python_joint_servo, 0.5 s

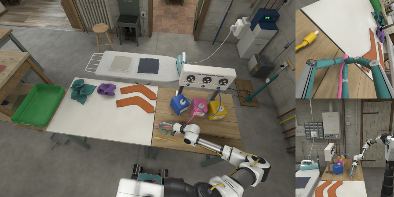R joints 51 57 -93 117 68 -15 42, 484 -33 40, 25 77 -59, 91 1 41, 4, tips 0 -9 199, 5 3 198, -8 6 199. Torso joints 455. Base. Camera 46 2 1146, 52 8 -85, 15 -99 0
arm.servo_j([0.889, 1.003, -1.625, 2.034, 1.188, -0.270, 0.732])
arm.gripper.move(0.004)
arm.move_thumb(0.000, -0.009, 0.199)
arm.move_index(0.005, 0.003, 0.198)
arm.move_middle(-0.008, 0.006, 0.199)
torso.move(0.455)
base.move(0.000, 0.000, 0.000)

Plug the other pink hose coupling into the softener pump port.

arm.servo_j([0.915, 1.031, -1.616, 2.073, 1.208, -0.294, 0.737])
arm.gripper.move(0.000)
arm.move_thumb(0.000, -0.006, 0.198)
arm.move_index(0.003, 0.002, 0.197)
arm.move_middle(-0.004, 0.002, 0.197)
